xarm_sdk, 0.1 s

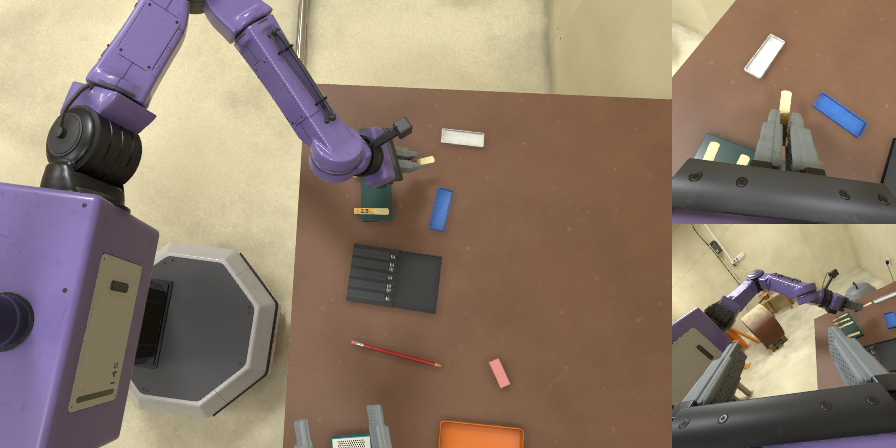R 459 -74 296, -30 95 -7, 89 25 -38, 94. L 535 369 64, 64 25 -73, 36 -93 0, 11. Camera 439 36 1051, -3 20 -98, 99 13 0
right.set_servo_cartesian([458.9, -73.8, 295.6, -100.4, -67.0, 26.9])
right.set_gripper_position(850)
left.set_servo_cartesian([534.8, 369.2, 64.3, -179.6, -43.5, 20.6])
left.set_gripper_position(101)

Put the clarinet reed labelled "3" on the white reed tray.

right.set_servo_cartesian([458.7, -73.7, 295.7, -100.4, -67.0, 27.0])
left.set_servo_cartesian([572.7, 415.3, 59.8, -180.4, -43.6, 11.1])
left.set_gripper_position(90)
